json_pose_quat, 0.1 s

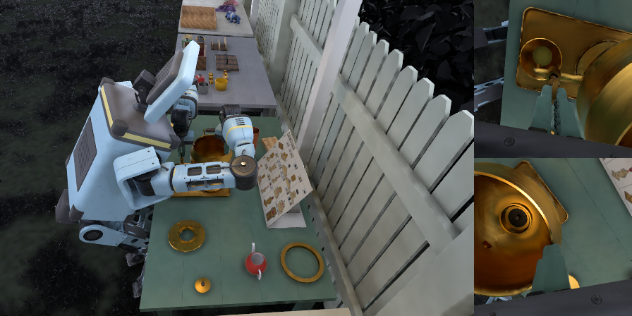R 451 -92 270, -1 -1 -100, 70 -71 0, 0. L 273 30 203, -1 0 -100, 94 -34 -1, 6. Base. Camera -17 -1008 1155, 37 65 -67, 90 -42 9
{"right": {"position": [0.451, -0.092, 0.270], "rotation": [0.002, 0.925, 0.380, -0.005], "gripper": 0.000}, "left": {"position": [0.273, 0.030, 0.203], "rotation": [0.001, -0.819, -0.574, 0.005], "gripper": 0.006}, "base": [0.000, 0.000, 0.000]}

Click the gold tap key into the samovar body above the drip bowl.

{"right": {"position": [0.451, -0.091, 0.262]}, "left": {"position": [0.273, 0.030, 0.199], "gripper": 0.000}}
